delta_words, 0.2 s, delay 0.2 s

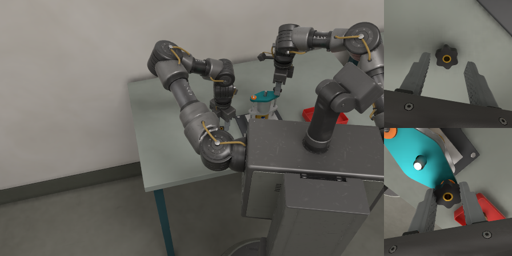R 312 976 1076, 0 100 0, 28 0 96, 31. L 87 1126 1025, 0 100 0, 63 0 -78, 48. Base. Camera 1172, -3 74 67, 100 4 0

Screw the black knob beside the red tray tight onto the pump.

R left 2 away 1 cw 56 close 9 L left 1 B500500500
